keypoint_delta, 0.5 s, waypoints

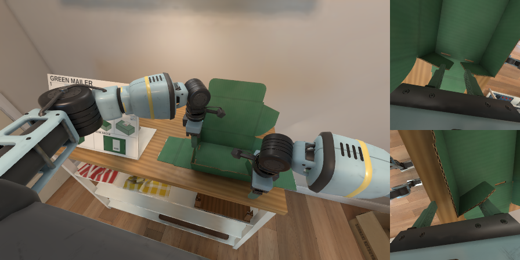R 202 498 257, 3 99 15, 27 -15 95, 90. L 3 446 407, -1 100 1, -20 1 -98, 45. Base. Head 15 44. Camera 533, 0 69 72, 100 0 0

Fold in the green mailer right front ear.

R471492515494486483484519449 L500509502497499492500501501 B500500500
